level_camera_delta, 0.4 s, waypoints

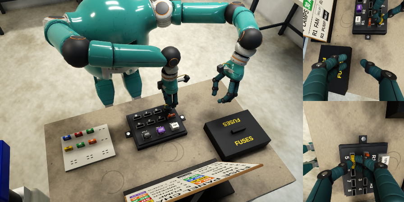R 82 736 558, 4 99 -10, 35 -11 -93, 2, tips 0 -10 144, 12 9 146, -12 9 146. L 274 665 543, -29 90 -33, -39 20 90, 32, tips 0 25 146, 12 -24 147, -12 -24 147. Base. Camera 814, 1 79 61, 100 -1 0

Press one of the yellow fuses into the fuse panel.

R500517500500500500498t500532478i500473484m500472484 L500500500500500500501t500500500i500500500m500500500 B500500500
